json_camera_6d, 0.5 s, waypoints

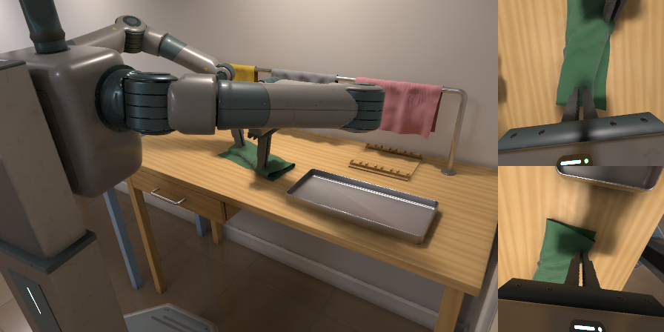R 44 -8 1216, -6 82 57, -59 43 -69, 7. L -32 -83 1367, 22 90 37, -60 43 -68, 8. Base. Camera 1419, -8 -87 -48
{"right": {"position": [0.044, -0.008, 1.216], "rotation": [0.805, 0.378, -0.458, -0.590, 0.426, -0.686], "gripper": 0.007}, "left": {"position": [-0.032, -0.083, 1.367], "rotation": [0.772, 0.078, -0.631, -0.598, 0.425, -0.679], "gripper": 0.008}, "base": [0.000, 0.000, 0.000]}

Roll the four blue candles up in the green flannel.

{"right": {"position": [0.052, -0.009, 1.222], "rotation": [0.800, 0.382, -0.463, -0.596, 0.414, -0.688], "gripper": 0.009}, "left": {"position": [-0.032, -0.083, 1.367], "rotation": [0.771, 0.074, -0.633, -0.599, 0.423, -0.680], "gripper": 0.009}, "base": [0.000, 0.000, 0.000]}
